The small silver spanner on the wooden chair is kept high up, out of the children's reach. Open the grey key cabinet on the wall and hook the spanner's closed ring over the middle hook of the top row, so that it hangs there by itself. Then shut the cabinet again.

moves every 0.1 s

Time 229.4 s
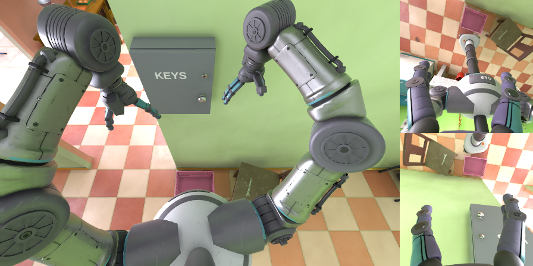C561 R532579318500600500402500479083t500450596i508549597m492549597e561558276 L468572295500600500598500521083t500550596i508451597m492451597e448554249

hold
R500501501
R498507504
R495517509500500501500e507509512
R492527514501500503500e512516521
R489535518502500505500e516523525
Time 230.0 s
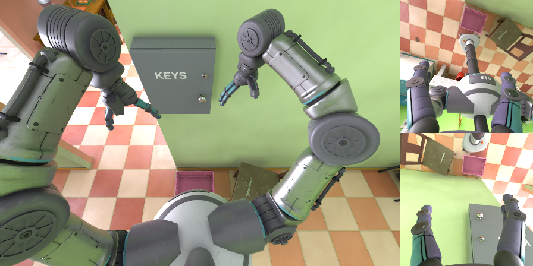C561 R530586322498600500402498479083t500450596i508549597m492549597e563562281 L468572295500600500598500521083t500550596i508451597m492451597e449554249

R486539519504501508500e518529527
R485539519507502512500e522535526
R485534517509504516500e524539522
R488527515511507520500e526541516
R492518514512510522500e526540509
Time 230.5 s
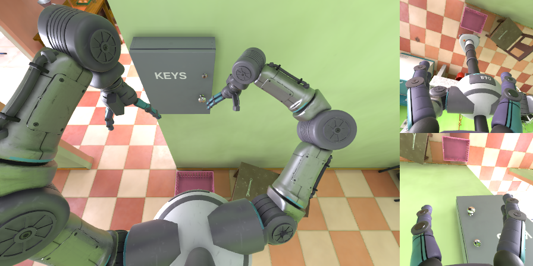C561 R522605331474595515404476484083t500450596i508549597m492549597e575581293 L468572295500600500598500521083t500550596i508451597m492451597e448554249

R497510513512512522500e524537503
R501503511512512520500e521531499
R504498508511510516500e518525496
R504496506508508512500e513517495
R503497503505505508500e507511497
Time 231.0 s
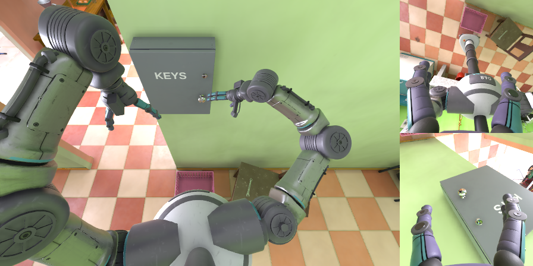C561 R522607338451577540415448494083t500450596i508549597m492549597e585596292 L468572295500600500598500521083t500550596i508451597m492451597e448554249

hold
R500500500
R500500500
hold
R500500500t500501500i500499500m500499500
R498504503501501499500t500504500i500496500m500496500 L497500499
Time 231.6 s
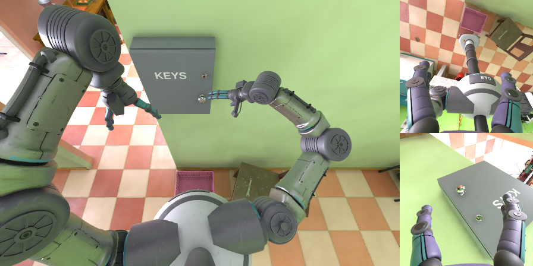C561 R523607338449575543416446495083t500451596i508548597m492548597e586598292 L468572295500600500598500521083t500550596i508451597m492451597e448554249

R495508506502502499500t500505500i500495500m500495500 L492501499
R493512510503503498500t500505500i500496500m500496500 L488502499
R492515512503503497500t500504500i500496500m500496500 L486503499
R491518514504504497500t500504500i500496500m500496500 L483504499
R490520516505504497500i500496500m500496500 L481504498
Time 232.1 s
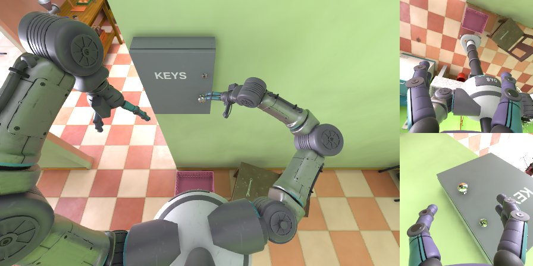C561 R519615345455574550413450497072t500458596i508541597m492541597e583599295 L461574294500600500598500521083t500550596i508451597m492451597e444554247

R489522517505504497500t500503500i500496500m500496500 L480504498
R488524519506505497500t500503500i500496500m500496500 L478505498
R487526521506505497500i500496500m500496500 L477505498
R487526521505505497500t500503500i500496500m500496500 L477505498
R488524519504504497500i500496500m500496500 L477505499
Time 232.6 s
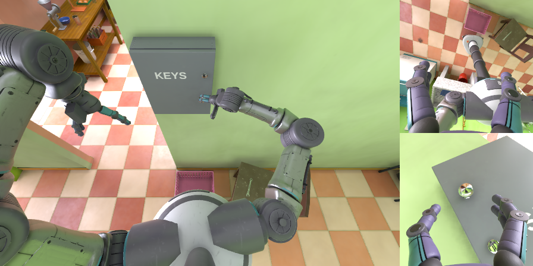C561 R512628356464571561410456500063t500462596i508536597m492536597e576602301 L449576294500600500598500521083t500550596i508451597m492451597e437555244

R490521518504503498500t500503500i500496500m500496500e484512510 L478505499e485506497
R491519516503502498500t500503500i500496500m500496500 L480504498
R492517515t500503500i500496500m500496500 L481504498
R493514513501501499500t500503500i500496500m500496500 L484503498
R495512510t500503500i500496500m500496500 L486503499
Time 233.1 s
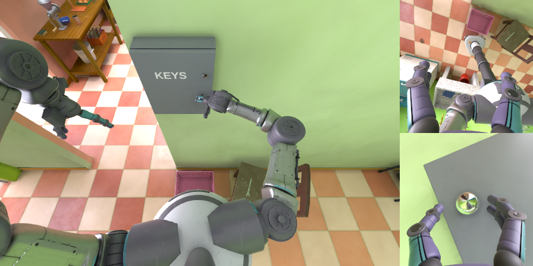C561 R508638364468570564409458501053t500466596i508530597m492530597e568607305 L439578293500600500598500521083t500550596i508451597m492451597e430557243

R496509508t500504500i500496500m500496500 L489502499
R497507507i500495500m500495500 L491502499
R498504504t500504500i500495500m500495500 L495501499
Rt500503500i500495500m500495500
Rt500503500i500495500m500495500
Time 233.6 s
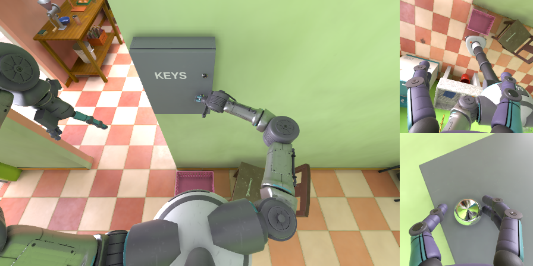C561 R507641367468570564409458501042t500471596i508524597m492524597e565608306 L436579293500600500598500521083t500550596i508451597m492451597e428558242

Rt500503500i500495500m500495500
Rt500504500i500495500m500494500
Rt500505500i500495500m500499500
R500500500t500505500i500494500
Rt500505500i500494500
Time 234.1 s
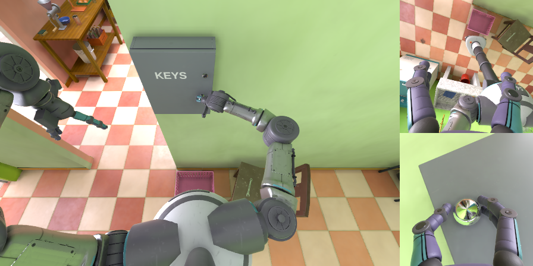C561 R507640367468570564409458501033t500476596i508519597m492522597e565608306 L436579293500600500598500521083t500550596i508451597m492451597e429558242

Rt500506499i500499499m500500499
Rt500506499i500500499
Rt500506500
Rt500505498i500493498m500495499
Rt500515494i500484495m500485497
R500499498t500524487i500476490m500477492
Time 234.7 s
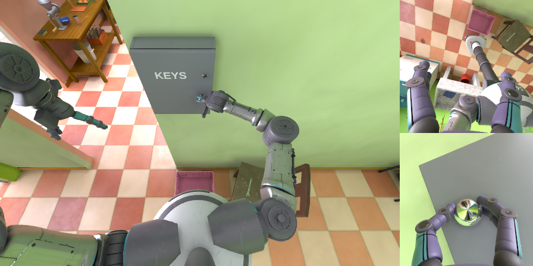C561 R507641367469570564409458501026t500482595i508518597m492521597e565608306 L436579293500600500598500521083t500550596i508451597m492451597e428558242

R500499495500502500500t500527485i500474489m500475491
R500498490499504501500t500529483i500475488m500475490
R499498482497506501500t500531479i500473486m500473488
R497498473496508501500t500533476i500472484m500470486
R494497468495510501500t500532477e500499500 L500499495
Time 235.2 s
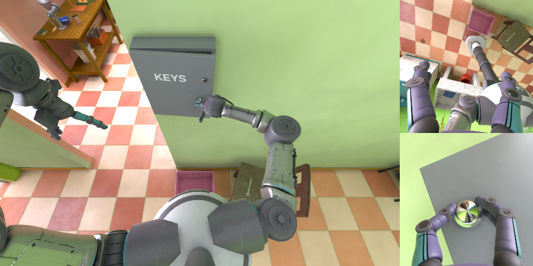C561 R505641359474572564410458512024t500483595i508516596m492521596e566607306 L436579293500600500598500521083t500550596i508451597m492451597e429558242

R492497466495512502500i500471484
R489498465495513504500
R487498463494514505500
R483497462494515506500
R481497463495515506500e478502505
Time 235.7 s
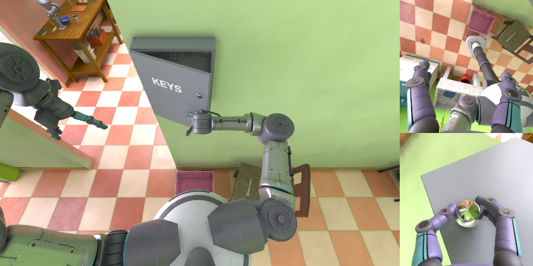C561 R498641340485577561420454539024t500484594i508517597m492520596e561606307 L436579293500600500598500521083t500550596i508451597m492451597e428558242

R478497464496514508500t500529482i500472485m500472488e476504505
R477498466497514509500t500530480i500471483m500471487 Le499501501
R475497468498514509500t500530479i500469482m500471486
R473497469499513510500
R471495470501513510500i500470482m500477489
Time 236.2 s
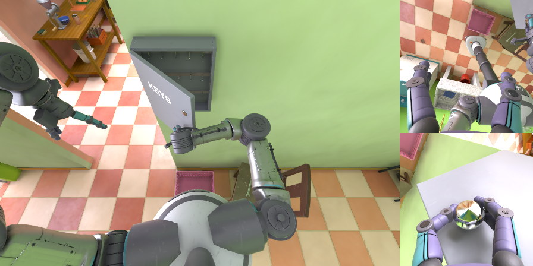C561 R484642324489578561442445560015t500486594i508514597m492510593e546609308 L436579293500600500598500521083t500550596i508451597m492451597e429558241

R470495470502513510500t500529479m500486494e462495496
R470495473503512510500e463487493
R471494476504511509500i500473484m500483492e464484490
R474494479505510508500e467484488
R477494482505508507500e470488487
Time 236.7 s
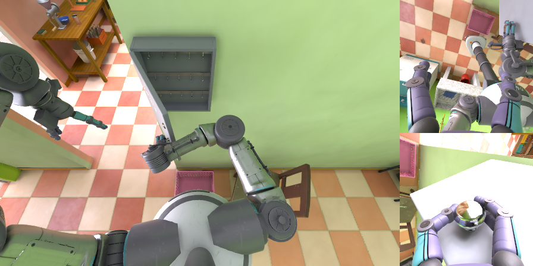C561 R468642315492573568465434567014t500487593i508515597m492509593e526605304 L436579293500600500598500521083t500550596i508451597m492451597e429558241

R482494485505506506500e477493489
R487494487504504505500e483496491
R493493489
R498493491502500501500
hold
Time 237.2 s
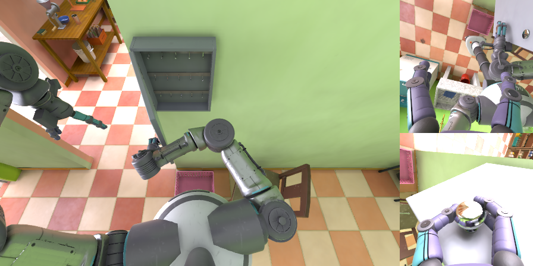C561 R462642313492570571473430567012t500487593i508514597m492508593e518603300 L436579293500600500598500521083t500550596i508451597m492451597e429558241

R502493491
Rt500525483i500476487m500488494
Rt500519490i500483493m500492498
Rt500506501i500498501m500509506
Rt500481507i500520503m500526507
Rt500466503i500527501m500537503
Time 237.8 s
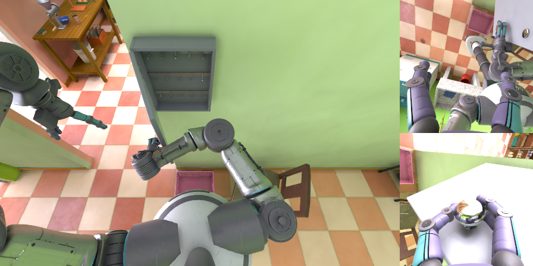C561 R462641312492570571473430566023t500484597i508521600m492516598e517603300 L436579293500600500598500521083t500550596i508451597m492451597e428558242

Rt500466500i500525499m500532499
Rt500478496i500520496m500521496
Rt500489496
Rt500496498
R501499499499500500500t500500499i500501499m500500499
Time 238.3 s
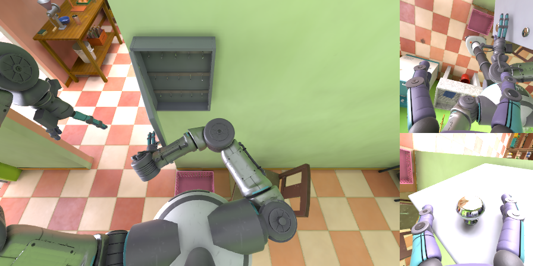C561 R462640312492570571473430566083t500451596i508548597m492548597e517603301 L436579293500600500598500521083t500550596i508451597m492451597e428558242

R502498493496500500500t500505500i500496500m500495500
R503497487491500499500t500508499i500492499m500492499
R504497482486500498500t500510495i500490495m500490495
R505496478483500498500t500511492i500490492m500489492e503490500
R505496475481500498500t500509491i500489490m500489490e503485499
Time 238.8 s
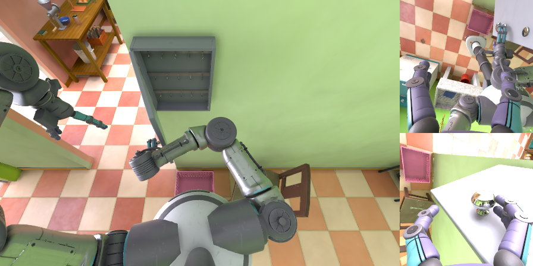C561 R464639304493582557471444578064t500462593i508538594m492537593e518601301 L436579293500600500598500521083t500550596i508451597m492451597e428558242

R506496473481500498500t500509491i500500501m500490491e502490499
R506496474481500498500t500509494i500506504m500490494e502496500
R506495475481500498500t500510497m500490498e503494500
R508496476481499497500t500508499m500491500
R513498478482498497500t500509500m500495500
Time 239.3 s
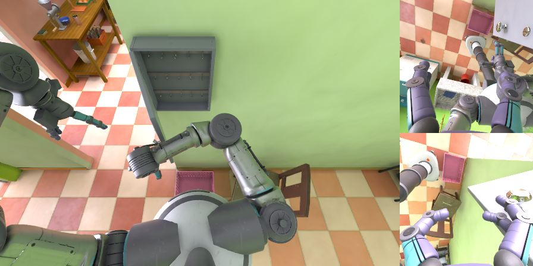C561 R467637290496597524469476592044t500476584i508540595m492522585e520597301 L436579293500600500598500521083t500550596i508451597m492451597e428558242

R528504489488494498500t500504499i500496500m500499499
R543509502495490498500t500510496i500486500m500495497e539510517
R551512513500488498500t500499500i500497497m500498500e548511516
R551514519503487499500i500496494e552509511
R550515521504488499500i500497491e556509506
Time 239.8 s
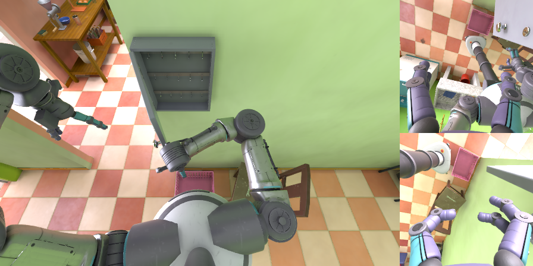C561 R488643292497599515453485587033t500481583i508533593m492517584e540602308 L436579293500600500598500521083t500550596i508451597m492451597e428559242

R549514521503490499500i500493492e558511500
R549514522501492499500t500501500i500491495e558512493
R548514523500493499500t500502500i500490498e559512487
R548515524499493498500t500504498i500497499m500496498e556510481
R548515524498493498500t500512494i500491497m500489495e552511476
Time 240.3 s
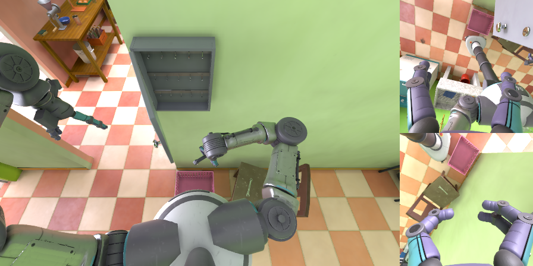C561 R515650304496599516439485578027t500481584i508522585m492517585e572608303 L436579293500600500598500521083t500550596i508451597m492451597e428559242

R549515523498493498500t500499500i500498500m500501500
R549516521499493498500t500498501i500498500m500501501
R550516518499493499500i500499502m500506503
R551516515498493499500t500498501i500499500
R551517513498492498500i500499500
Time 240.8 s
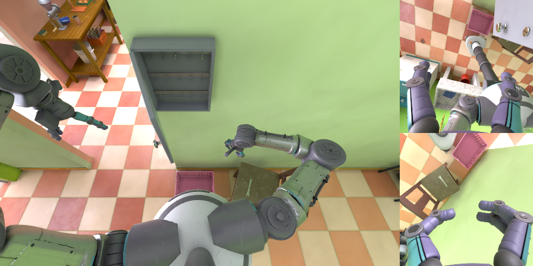C561 R542660314496599512429489570024t500482584i508518585m492516585e594611286 L436580293500600500598500521083t500550596i508451597m492451597e428559242

R551517511498492498500
R551517508498492499500
R552517507498492499500
R552517506498492499500
R552518504498491498500
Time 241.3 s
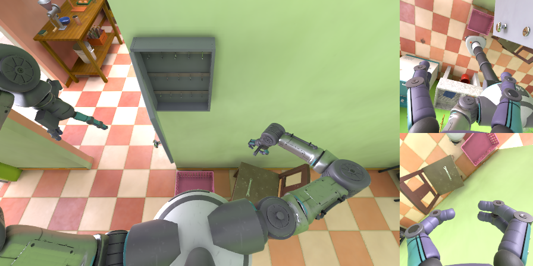C561 R570669319497600507420493559025t500482584i508518585m492517585e602612271 L436580293500600500598500521083t500550596i508451597m492451597e428559242

R552518503498491498500
R552518502498492499500
R552518501498492499500
R552518500498491499500
R552518499498491499500
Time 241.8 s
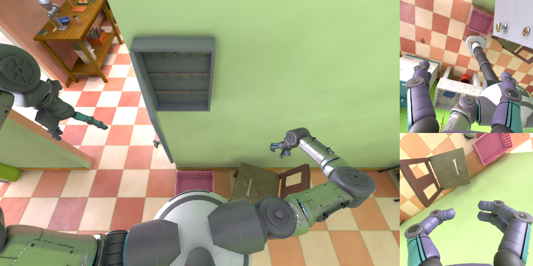C561 R598679319497600503412496547025t500482584i508518585m492517585e603613268 L436580293500600500598500521083t500550596i508451597m492451597e428559242

R551517500498491499500
R545515500499493499500
R536511500499494499500
R520506500e495508508
R507502500500499499500
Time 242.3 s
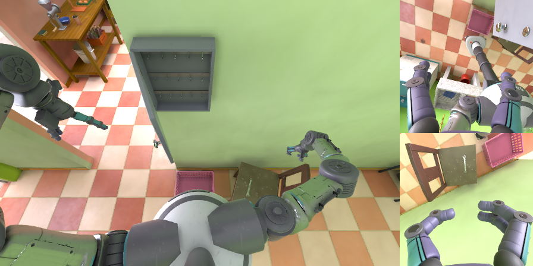C561 R619686319498600500407498536025t500482584i508518585m492517585e600616274 L436579293500600500598500521083t500550596i508451597m492451597e428559242

R501500499
hold
hold
hold
R500501500 L500501500
R500504500e500505500 L500504500e500505500
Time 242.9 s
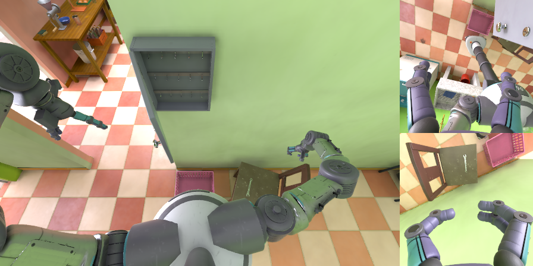C561 R619686319499600501407499536025t500482584i508518585m492517585e601616274 L436579293500600500598500521083t500550596i508451597m492451597e428559242

R500508500e500509499 L500508499e500509500
R500511500e500512499 L500511499e500512500
R500513500e500514499 L500514500e500514500
R500517500e500517500 L500517500e500518500
R500520499e500520500 L500520500e500520500
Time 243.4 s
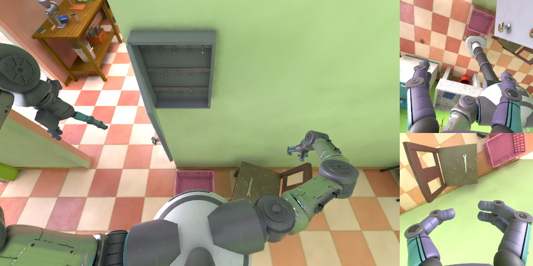C561 R619686319499600501407499536025t500482584i508518585m492517585e600617274 L436580293500600500598500521083t500550596i508451597m492451597e428559242

R500523500e500521501 L500523500e499521499
R500525500e499523502 L500525499e498521498
R500524500e499522502 L499524499e499521499
R500522500e500521501 L499522500e500521500
R500520500e500521500 L500520500e500521500
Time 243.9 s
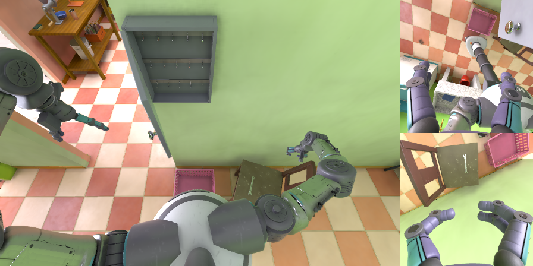C561 R619688319499600501407499536025t500482584i508518585m492517585e600617275 L435581293500600500598500521083t500550596i508451597m492451597e427559242

R500519499e500520499 L501519500e500520500
R500520500e500520500 L500520500e500520500
R499521500e500521500 L500521500e500521500
R499519500e500520499 L500519499e500521500
R500519500e500520500 L500520499e500520500
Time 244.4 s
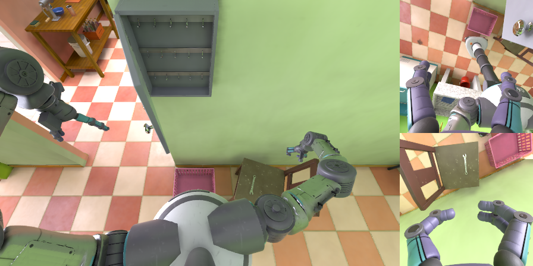C561 R619688319499600501407499536025t500482584i508518585m492517585e600617274 L436581293500600500598500521083t500550596i508451597m492451597e427559242

R500520500e500520500 L500520500e500520500
R500520500e500520500 L500519500e500520500
R500519500e500519500 L500519500e501520500
R500520500e500521500 L500521500e500521500
R500520500e500521500 L500520499e500521500
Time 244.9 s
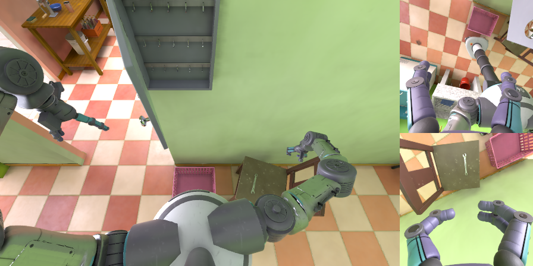C561 R619688319499600501407499536025t500482584i508518585m492517585e600617274 L436581293500600500598500521083t500550596i508451597m492451597e427559242

R500520499e500521499 L500520499e500521500
R500521500e500521500 L500521500e500521500
R500521499e500521500 L500521500e500521500
R500520500e500520500 L499520500e500521500
R500520500e500521500 L499519500e500521500
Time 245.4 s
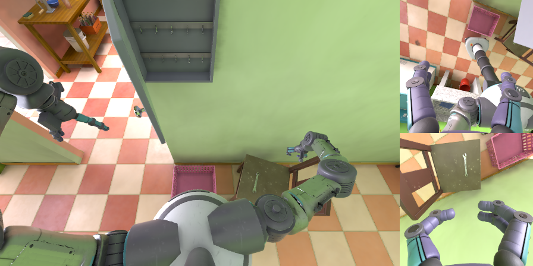C561 R619688319499600501407499536025t500482584i508518585m492517585e600617274 L436581293500600500598500521083t500550596i508451597m492451597e427559242

R500521500e500521500 L500521500e500521500
R500521499e500521500 L500521500e500521500
R500519500e500520500 L500520499e500520500
R500520500e500521500 L500521499e500520499
R500520500e500521500 L500520500e500520500
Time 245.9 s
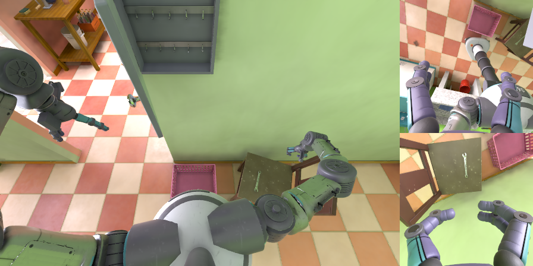C561 R619688319499600501407499536025t500482584i508518585m492517585e600617274 L436581293500600500598500521083t500550596i508451597m492451597e427559242

R500519500e500520500 L500519500e500520501
R500520500e500520500 L500519500e500520500
R500521499e500520500 L500521500e500520500
R500519499e500519500 L500519500e501520500
R500520500e500520500 L500520499e500520500
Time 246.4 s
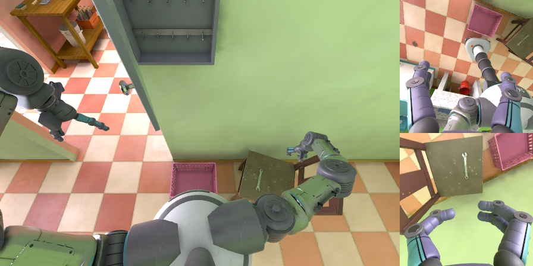C561 R619688319499600501407499536025t500482584i508518585m492517585e600617274 L436581293500600500598500521083t500550596i508451597m492451597e427559242

R500520500e500521500 L500520499e500521500
R500520500e500521500 L500520500e500521500
R500520500e500521500 L500520500e500521500
R500521500e500521500 L500521500e500521500
R499521500e500521500 L500521500e500521500
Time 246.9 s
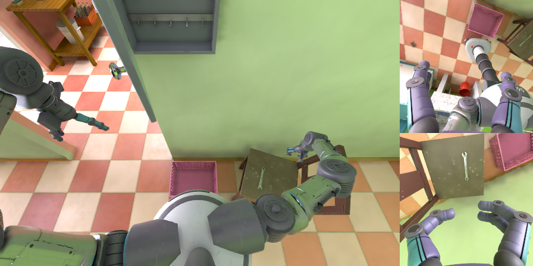C561 R619688319499600501407499536025t500482584i508518585m492517585e600617274 L436581293500600500598500521083t500550596i508451597m492451597e427559242

R499520500e500520500 L500520500e500520500
R500519500e500520500 L500519500e500520500
R500518500e501519499 L500518499e501520500
R500516500e501519498 L500516499e502520501
R500512499e502516497 L500513500e502517502
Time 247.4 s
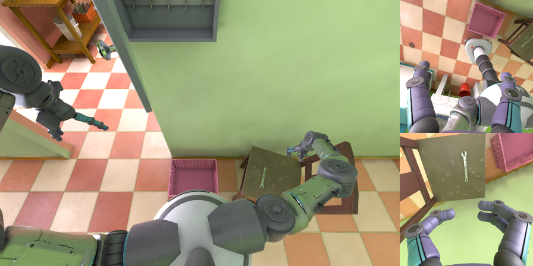C561 R619687319499600501407499536025t500482584i508518585m492517585e600617274 L436580293500600500598500521083t500550596i508451597m492451597e428559242

R501509499e501511498 L500510500e501512501
R500506500e500507500 L499506500e500507500
L499503500
hold
hold
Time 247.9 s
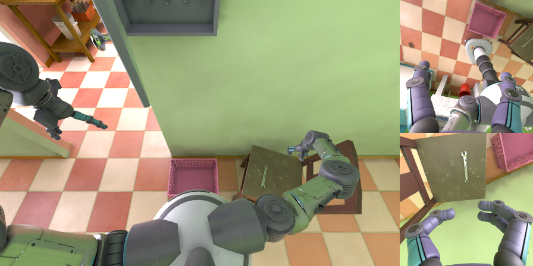C561 R619686319499600501407499536025t500482584i508518585m492517585e601616273 L436579293500600500598500521083t500550596i508451597m492451597e428559243

hold
R500501500
R500503500 L500503500
R500506499e500506500 L500506500e500507500
R500510499e501511499 L500510499e501512500
R500513500e500515499 L500513499e501515500
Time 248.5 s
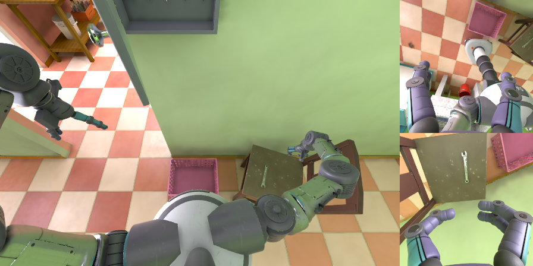C561 R619686319499600501407499536025t500482584i508518585m492517585e601616274 L436579293500600500598500521083t500550596i508451597m492451597e428559242

R500516500e500517500 L500516500e500516500
R500519500e500519501 L500519500e499519500
R500523500e499521502 L500523500e499521499
R500526500e499523503 L500526500e498522499
R500524500e499523501 L500524500e499521499
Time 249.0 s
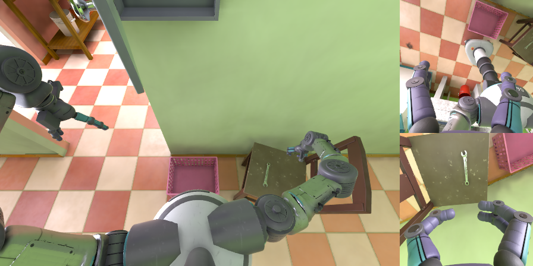C561 R619687319499600500407499536025t500482584i508518585m492517585e600617274 L436581293500600500598500521083t500550596i508451597m492451597e427559242

R500521500e500521501 L500521500e500520499
R500520500e500520500 L500520499e500520499
R500520500e500520500 L500520499e500521500
R500520500e500521500 L500520500e500521500
R500521500e500521500 L500521500e500521500
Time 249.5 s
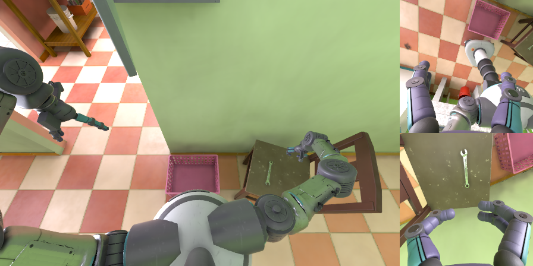C561 R619687319499600501407499536025t500482584i508518585m492517585e600617274 L436581293500600500598500521083t500550596i508451597m492451597e427559242

R500522500e500521500 L500522500e500521500
R500520500e500521500 L500520500e500521500
R500519500e500520499 L500519500e500520500
R500519500e500519499 L500519500e500520500
R500520500e500520500 L500521500e500520500
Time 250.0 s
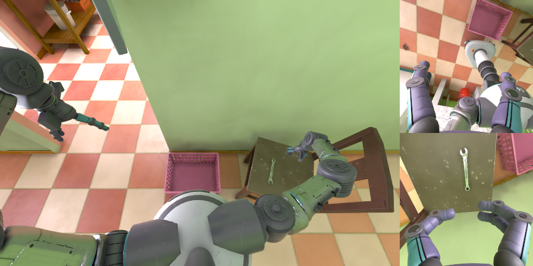C561 R619688319499600501407499536025t500482584i508518585m492517585e600617274 L436581293500600500598500521083t500550596i508451597m492451597e427559242

R500520500e500520500 L500521500e500520500
R500520500e500520500 L500520499e500520500
R500520500e500520500 L500519499e500521500
R500521500e500521500 L500521500e500521500
R500521500e500521500 L500521500e500521500
